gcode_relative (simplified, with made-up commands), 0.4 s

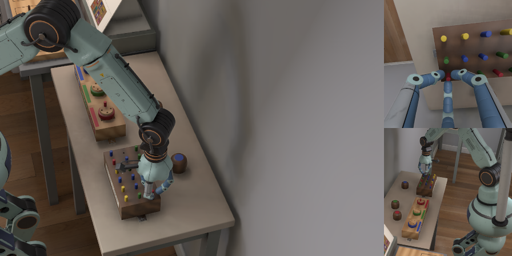R 419 -294 78, -1 0 -100, 58 81 -1, 15, tips 0 -16 146, 13 7 146, -13 8 147. Base. Camera 84 -1274 1427, 28 63 -72, 94 -33 7

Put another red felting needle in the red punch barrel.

G91 G1 X-0.1 Y0.0 Z0.7 A0.0 B0.0 C0.5 S5.6
M100 (thumb) 0.0 3.4 0.0
M100 (index) -4.7 -2.3 0.0
M100 (middle) 4.7 -3.3 0.1
